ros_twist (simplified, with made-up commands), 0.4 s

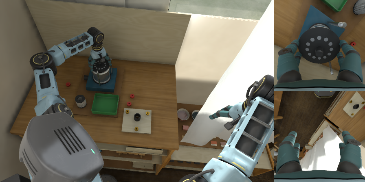R 560 -108 475, 0 0 -100, 0 100 0, 112, tips 19 -66 131, 19 66 131, -19 66 131, -19 -66 131. L 389 620 175, 0 0 -100, -100 8 0, 101, tips 19 58 132, 19 -59 133, -19 -59 132, -19 59 133. Base. Camera 137 -150 1052, 33 46 -82, 86 -51 5

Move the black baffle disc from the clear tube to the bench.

right_twist: {linear: {x: 0.000, y: 0.000, z: 0.000}, angular: {x: 0.00, y: 0.00, z: 0.00}}
right_gripper: {position: 0.112}
right_thumb: {thumb_x: 0.000, thumb_y: 0.000, thumb_z: 0.000}
right_index: {index_x: 0.000, index_y: 0.000, index_z: 0.000}
right_middle: {middle_x: 0.000, middle_y: 0.000, middle_z: 0.000}
right_ring: {ring_x: 0.000, ring_y: 0.000, ring_z: 0.000}
left_twist: {linear: {x: -0.010, y: 0.001, z: 0.117}, angular: {x: 0.00, y: 0.00, z: 0.00}}
left_gripper: {position: 0.086}
left_thumb: {thumb_x: 0.000, thumb_y: 0.000, thumb_z: 0.000}
left_index: {index_x: 0.000, index_y: 0.000, index_z: 0.000}
left_middle: {middle_x: 0.000, middle_y: 0.000, middle_z: 0.000}
left_ring: {ring_x: 0.000, ring_y: 0.000, ring_z: 0.000}
cmd_vel: {linear: {x: 0.000, y: 0.000}, angular: {z: 0.000}}
